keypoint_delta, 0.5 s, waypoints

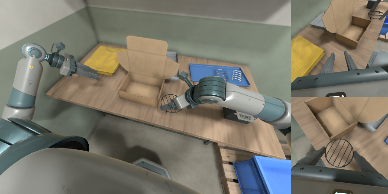R 140 487 328, -23 88 41, 87 0 49, 119. L -289 440 495, 65 71 28, 40 0 -92, 41. Base. Camera 583, 0 80 60, 100 0 0

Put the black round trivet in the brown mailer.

R413466568518500536521500481 L500500500 B500500500
